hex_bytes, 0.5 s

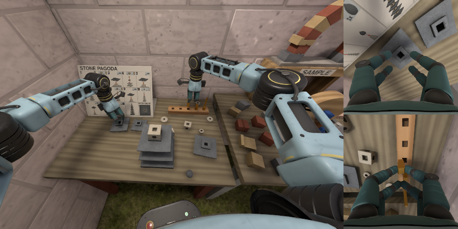R 119 433 517, 0 100 1, 4 -1 100, 8, tips 18 -11 131, 19 13 131, -19 6 128, -19 -5 128. L -302 474 415, 0 100 0, 77 0 -64, 36, tips 19 26 131, 19 -26 131, -19 -26 131, -19 26 131. Base. Camera 1251, 0 74 68, 100 0 0

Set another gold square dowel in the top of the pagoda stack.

A3140149D7E48007FEFFF8007F38008008008008008008008007F4807800800800800800800ACD800800800800800800800800800800800800800800800
